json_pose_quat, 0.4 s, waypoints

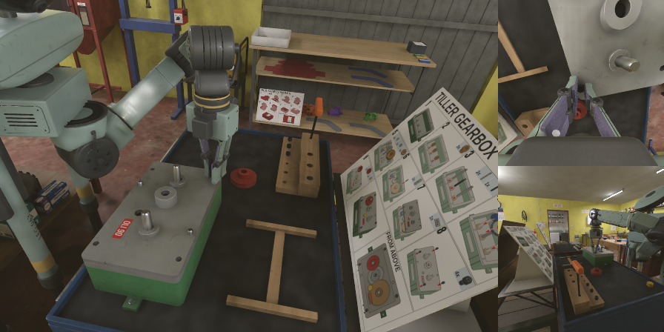R 541 -146 107, 1 -1 -100, -88 47 -1, 10. Base. Camera 558 -651 480, 9 81 -58, 100 -7 6
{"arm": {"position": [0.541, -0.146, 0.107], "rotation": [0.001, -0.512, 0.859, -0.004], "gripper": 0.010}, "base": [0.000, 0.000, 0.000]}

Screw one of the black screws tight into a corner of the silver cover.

{"arm": {"position": [0.542, -0.146, 0.106], "rotation": [-0.001, -0.072, 0.997, -0.006], "gripper": 0.000}}
